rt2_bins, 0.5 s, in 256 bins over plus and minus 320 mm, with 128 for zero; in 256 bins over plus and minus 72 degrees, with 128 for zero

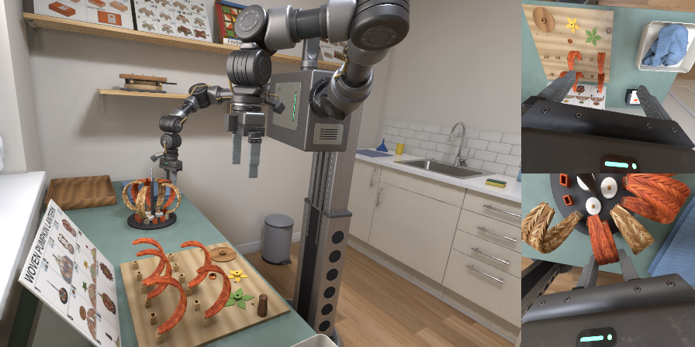R 526 -378 155, 2 -1 -100, 59 -81 2, 36. L 431 430 444, 0 0 -100, 0 100 0, 110. Base. Camera 638 1048 598, -36 -90 -25, -93 36 7

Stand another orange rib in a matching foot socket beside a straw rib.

0 128 128 129 128 128 128 137 128 128 128 128 128 128 0 128 128 128
